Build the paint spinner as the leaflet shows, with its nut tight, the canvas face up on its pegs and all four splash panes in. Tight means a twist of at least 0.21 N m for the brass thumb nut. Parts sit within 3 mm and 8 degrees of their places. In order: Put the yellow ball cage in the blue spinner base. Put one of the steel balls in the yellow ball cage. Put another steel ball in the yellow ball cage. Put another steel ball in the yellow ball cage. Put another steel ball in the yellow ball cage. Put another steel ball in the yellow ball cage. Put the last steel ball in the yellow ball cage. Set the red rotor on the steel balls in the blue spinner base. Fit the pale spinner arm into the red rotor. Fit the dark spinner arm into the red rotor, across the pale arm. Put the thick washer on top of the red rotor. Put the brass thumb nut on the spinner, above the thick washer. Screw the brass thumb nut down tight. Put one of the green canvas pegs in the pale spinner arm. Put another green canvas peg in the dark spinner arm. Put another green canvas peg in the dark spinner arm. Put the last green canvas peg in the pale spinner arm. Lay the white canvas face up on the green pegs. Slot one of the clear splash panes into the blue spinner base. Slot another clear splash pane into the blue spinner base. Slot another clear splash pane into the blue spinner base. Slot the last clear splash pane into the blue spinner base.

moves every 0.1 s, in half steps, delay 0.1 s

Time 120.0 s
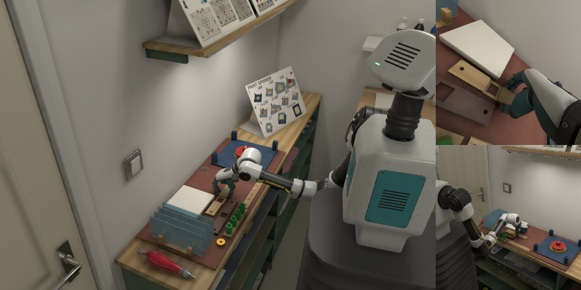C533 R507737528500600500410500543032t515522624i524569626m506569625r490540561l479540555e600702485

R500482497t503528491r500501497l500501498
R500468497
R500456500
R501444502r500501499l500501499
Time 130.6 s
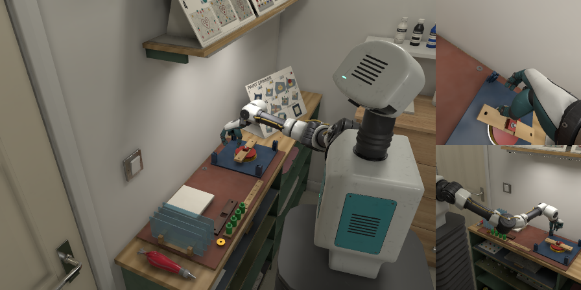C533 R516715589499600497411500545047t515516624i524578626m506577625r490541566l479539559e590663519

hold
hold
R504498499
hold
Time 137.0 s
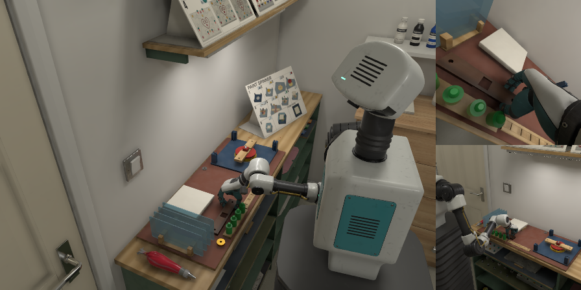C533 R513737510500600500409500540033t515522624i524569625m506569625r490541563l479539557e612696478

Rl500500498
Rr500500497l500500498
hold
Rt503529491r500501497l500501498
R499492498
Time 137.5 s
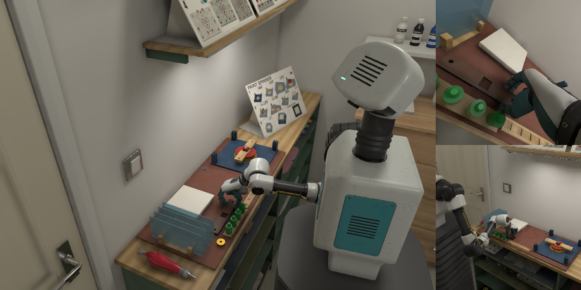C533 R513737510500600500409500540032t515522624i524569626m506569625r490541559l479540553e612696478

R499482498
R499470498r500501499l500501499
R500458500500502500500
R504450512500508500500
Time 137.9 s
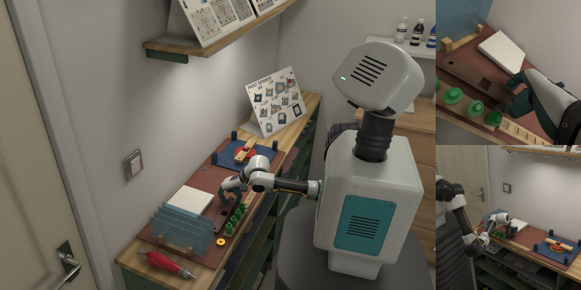C533 R513733510500600500409500540032t515522624i524569626m506569625r490542557l478541552e612695480

R511448527499516498500
R520456548499528498500
R528472567500540500500
R534482585500548500500
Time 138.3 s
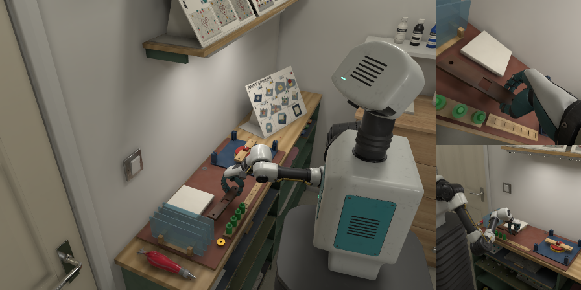C533 R516724518500600500416500554032t515522624i524569626m506569625r490542557l478541551e615688491

R539486594500554500500
R540486599500558500500
R540488599500558500500
R541488600502558499500
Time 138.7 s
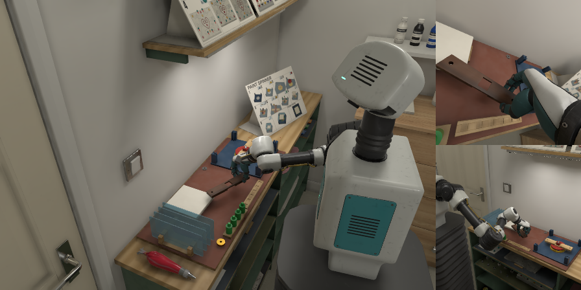C533 R525721538500600499443500582032t515522624i524569626m506569625r490542557l478541551e620671507

R542488602502560499500
R543488599500560500500
R543486599500558500500
R539486594502554499500
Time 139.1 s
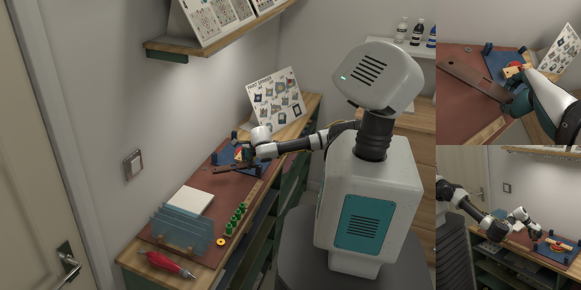C533 R534720560499600499483501599032t515522624i524569626m506569625r490542557l478541551e617659516

R537488588502552499500
R533490581502548499500
R531490572502544499500
R527492563502538499500
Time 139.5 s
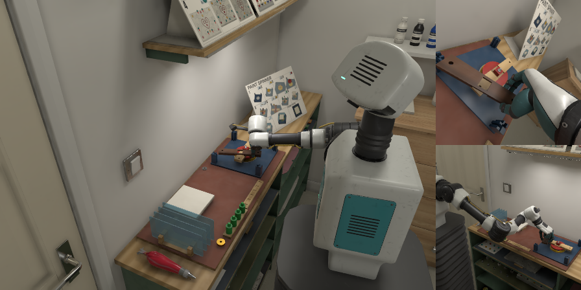C533 R541718579500600500520500598032t515522624i524569626m506569625r490542557l478541551e610663516

R523492555502534499500
R518500542500526500500
R513510526500516500500
R507516512502510499500
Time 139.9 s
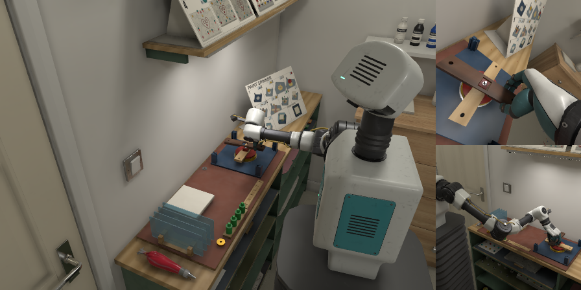C533 R546717590500600499541501591032t515522624i524569626m506569625r490542557l478541551e600668515

R502518503
R499514498
hold
hold
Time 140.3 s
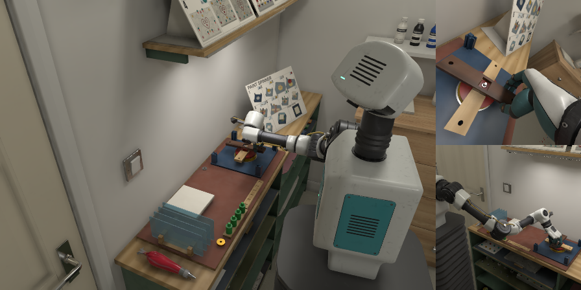C533 R547721592500600500544500590032t515522624i524569626m506569625r490542557l478541551e596671513

hold
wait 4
R503494498
hold
hold
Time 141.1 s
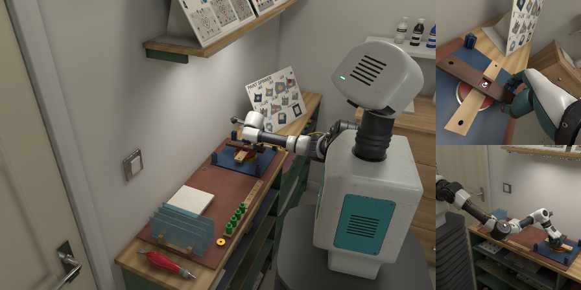C533 R547721592500600500544500590032t515522624i524569626m506569625r490542557l478541551e596672513

hold
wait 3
R500496497501500502500
R502498499501498504500
R502500499501498507500
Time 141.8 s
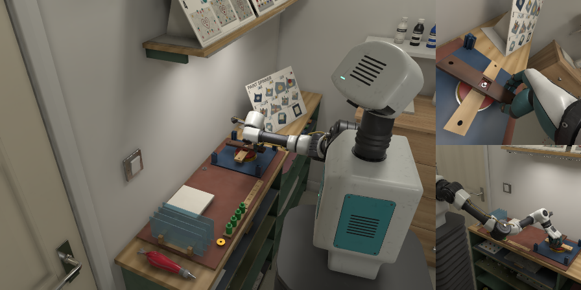C533 R547721592500600500544500590032t515522624i524569626m506569625r490542557l478541551e596671513

R503500500501498507500
R502500499501498504500
R502504499
R500504497501500502500
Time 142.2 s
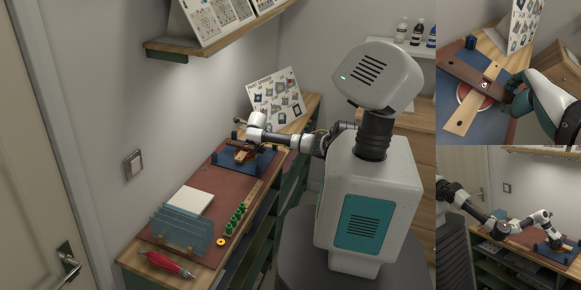C533 R547722592496600500542501591032t515522624i524569626m506569625r490542557l478541551e599670514

R499504498
R499504498
R500506497
R500506497
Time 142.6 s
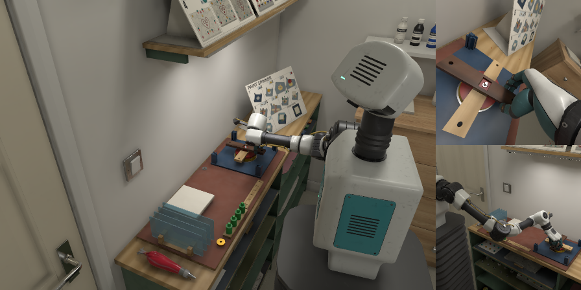C533 R547724592495600501542501591032t515522624i524569626m506569625r490542557l478541551e599671513

R500506497
R500506497
R500496497
hold
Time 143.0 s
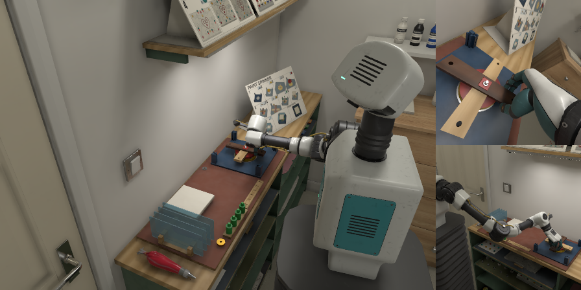C533 R547726592495600501542501591032t515522624i524569626m506569625r490542557l478541551e598672512

hold
hold
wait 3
R499494496
R499492496500500497500
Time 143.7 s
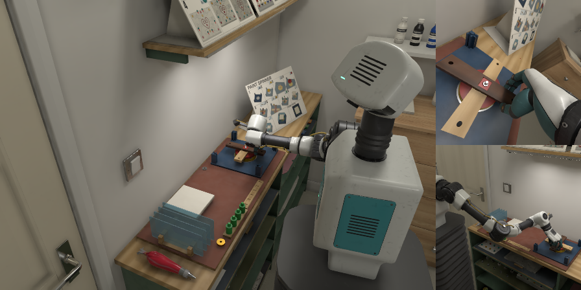C533 R547725592495600501542501591032t515522624i524569626m506569625r490542557l478541551e599671513

R500496497
R500502497
R500506497
R500504497
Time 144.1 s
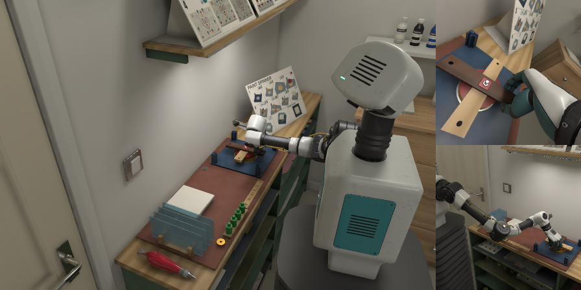C533 R547726592497600501542501591032t515522624i524569626m506569625r490542557l478541551e598672512

R500504497
R500504497
hold
hold
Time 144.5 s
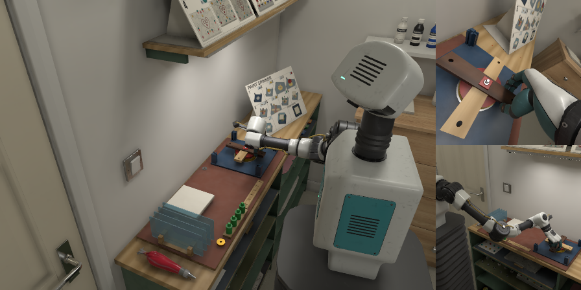C533 R547727592497600501542501591032t515522624i524569626m506569625r490542557l478541551e597673512

hold
R500498497
hold
hold
R500498497
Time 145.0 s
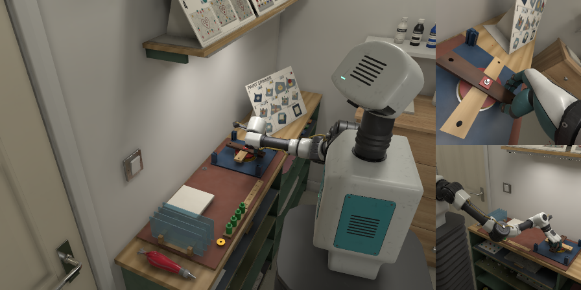C533 R547727592496600501542501591032t515522624i524569626m506569625r490542557l478541551e597673511

hold
R499496498
R499494498
hold
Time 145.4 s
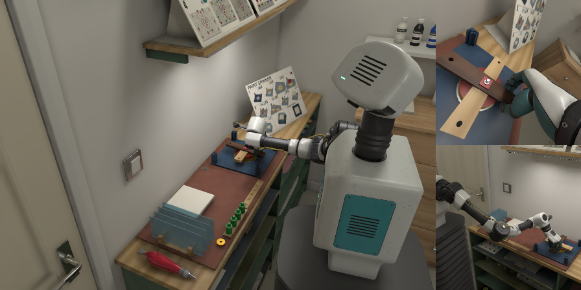C533 R547728592496600501542501591032t515522624i524569626m506569625r490542557l478541551e597673511

R503494498
R503494498
R502494496
R499498496
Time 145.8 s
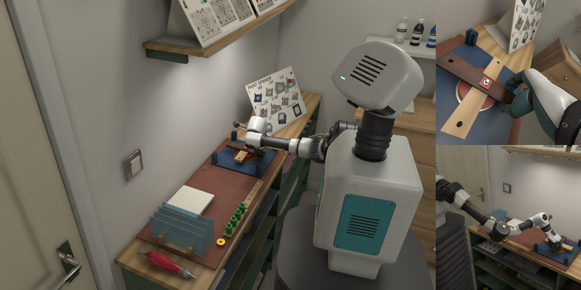C533 R547727592496600501542501591032t515522624i524569626m506569625r490542557l478541551e598673512

hold
hold
R502498499
hold
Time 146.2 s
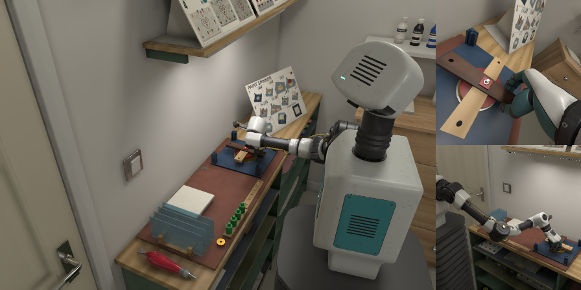C533 R547727592497600501542501591032t515522624i524569626m506569625r490542557l478541551e598673512

R500498497
hold
hold
R499498498
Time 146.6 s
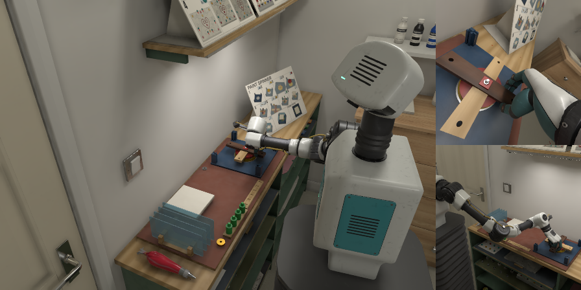C533 R547727592497600501542501591032t515522624i524569626m506569625r490542557l478541551e598673512

R499496496
R498494494
R500494497
R500498500
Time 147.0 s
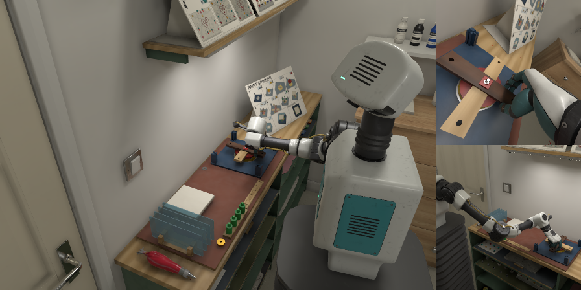C533 R547727592497600501542501591032t515522624i524569626m506569625r490542557l478541551e598673512

R500500500
hold
R500500497
hold
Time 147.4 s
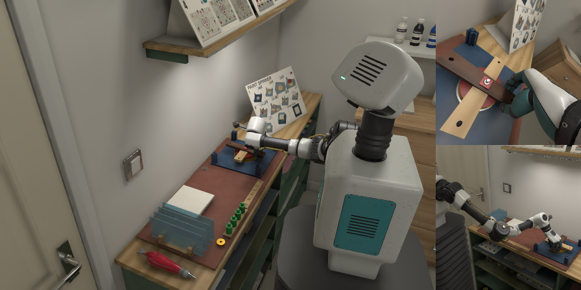C533 R547728592497600501542501591032t515522624i524569626m506569625r490542557l478541551e597673511

R499496496
R499494498
hold
R499498498
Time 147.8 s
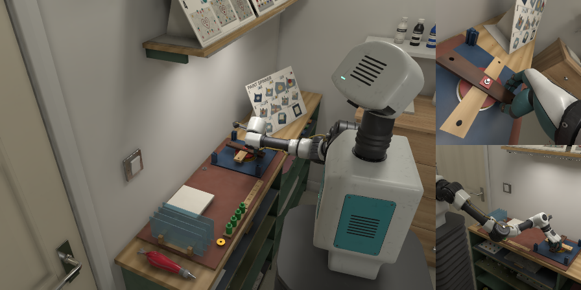C533 R547728592496600501542501591032t515522624i524569626m506569625r490542557l478541551e597673511

R500500497
R500500497
hold
R497496500
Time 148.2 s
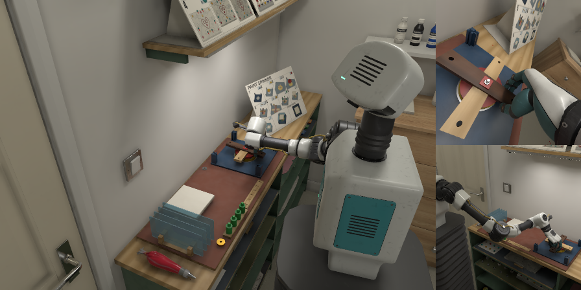C533 R547728592496600501542501591032t515522624i524569626m506569625r490542557l478541551e597673511

R499496498
Rt504528492i498483495m500486495r500501499
R500498497
R499500498
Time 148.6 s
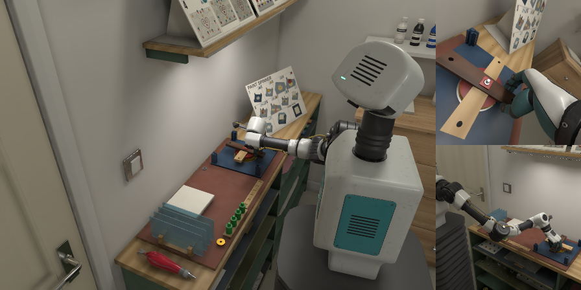C533 R547728592496600501542501591032t515522624i524569626m506569625r490542556l478541551e597673511

R499500498
R499498498
R499494498
hold
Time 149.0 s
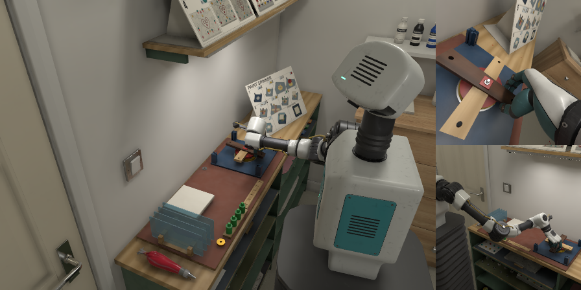C533 R547728592496600501542501591032t515522624i524569626m506569625r490543556l478541551e596674511

R500498497
R500500497
R500500497
R499500498
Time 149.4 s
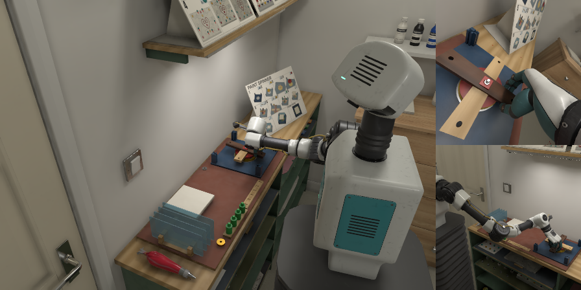C533 R547728592496600501542501591032t515522624i524569626m506569625r490543556l478541551e597673511

R502498499
R502494499
R500496497
R500498497
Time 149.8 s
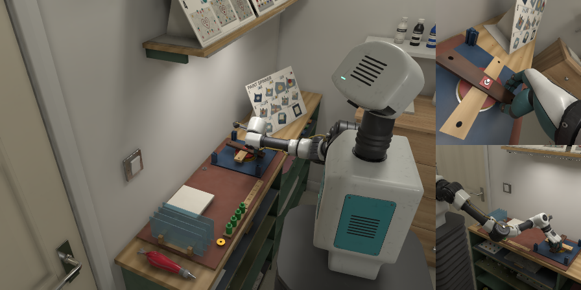C533 R547728592496600501542501591032t515522624i524569626m506569625r490543556l478541551e597673511

R500500497
R500500497
hold
R503496495
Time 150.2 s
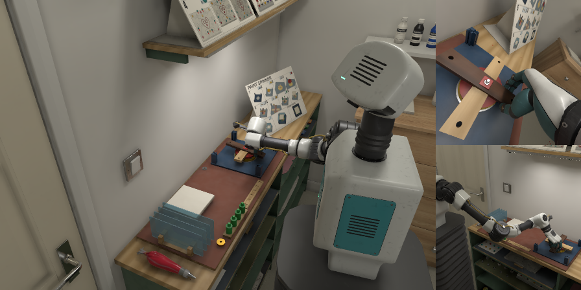C533 R547728592496600501542501591032t515522624i524569626m506569625r490543556l478541551e597673511

R502496496
hold
hold
R500500497
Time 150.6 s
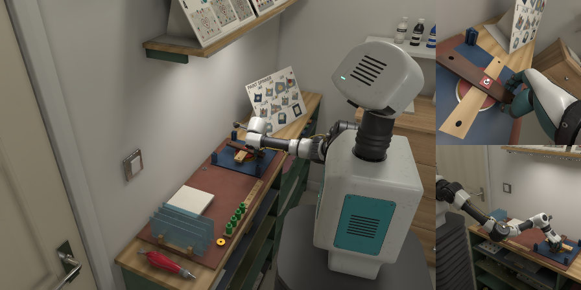C533 R547728592496600501542501591032t516522624i524569626m506569625r490543556l478541551e597673511

hold
R502496496
R502494496
R500494497
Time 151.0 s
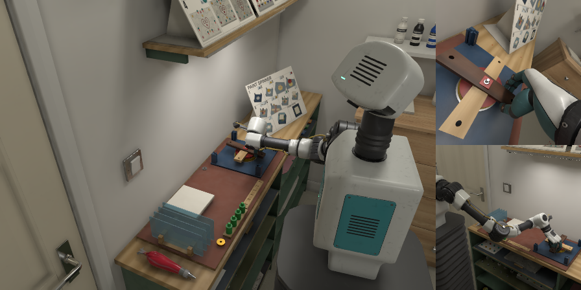C533 R547728592496600501542501591032t516522624i524569626m506569625r490543556l478541551e598673511

R500496497
R500498497
R500500497
R500500497
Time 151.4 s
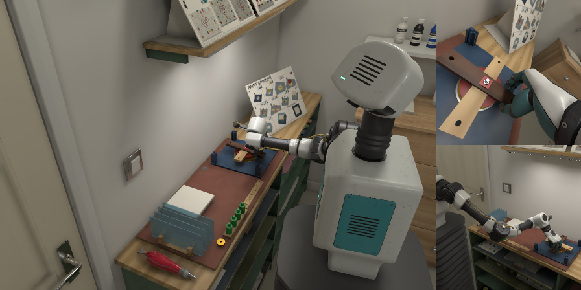C533 R547728592496600501542501591032t516522624i524569626m506569625r490543556l478541551e598673512

R501498494
R499496493
hold
R499494496
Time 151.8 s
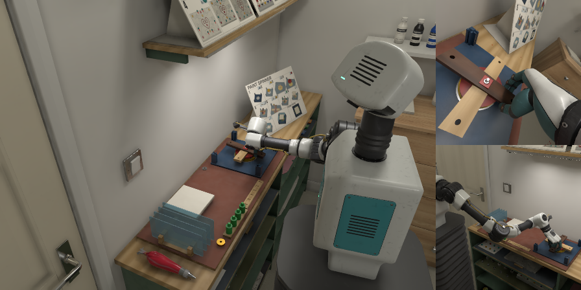C533 R547728591496600501542501591032t517521624i524569626m506568625r490543556l478541551e598673511

R499492498
R499496498t501528491i498484495
hold
R500500497
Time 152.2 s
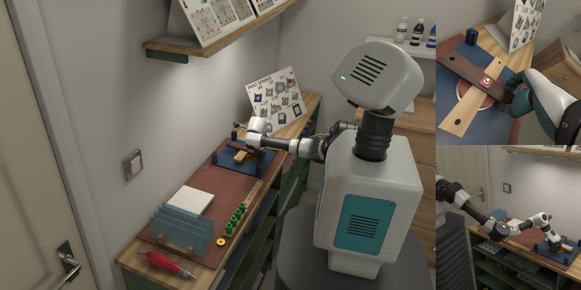C533 R547727592497600501542501591032t516521624i524569626m506568625r490543556l478541551e598673511

R500500497
hold
R498498497
R496494495
